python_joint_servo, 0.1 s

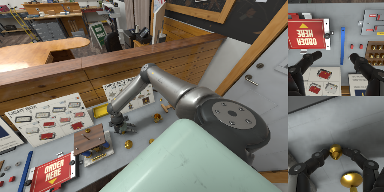R joints 80 19 -125 94 -52 -11 -79, 447 -104 19, 0 0 -100, -47 -89 0, 24, tips 0 -22 145, 23 102 129, 0 20 147, -23 102 129. L joints 115 64 -128 87 -76 11 1, 513 500 262, 0 0 -100, 33 94 0, 55, tips 0 37 144, 23 -102 129, 0 -36 147, -23 -103 129. Torso joints 912. Base. Camera 116 -47 787, 51 -42 -75, -63 -77 0
right.servo_j([1.403, 0.336, -2.178, 1.639, -0.912, -0.199, -1.373])
right.gripper.move(0.024)
right.move_thumb(0.000, -0.022, 0.145)
right.move_index(0.023, 0.102, 0.129)
right.move_middle(0.000, 0.020, 0.147)
right.move_ring(-0.023, 0.102, 0.129)
left.servo_j([2.012, 1.124, -2.225, 1.520, -1.329, 0.199, 0.019])
left.gripper.move(0.055)
left.move_thumb(0.000, 0.037, 0.144)
left.move_index(0.023, -0.102, 0.129)
left.move_middle(0.000, -0.036, 0.147)
left.move_ring(-0.023, -0.103, 0.129)
torso.move(0.912)
base.move(0.000, 0.000, 0.000)

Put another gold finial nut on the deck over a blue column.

right.gripper.move(0.007)
right.move_thumb(0.000, -0.015, 0.142)
right.move_index(0.023, 0.097, 0.133)
right.move_middle(0.000, 0.005, 0.142)
right.move_ring(-0.023, 0.097, 0.133)
left.gripper.move(0.056)
left.move_thumb(0.000, 0.038, 0.145)
left.move_index(0.023, -0.101, 0.130)
left.move_ring(-0.023, -0.102, 0.129)
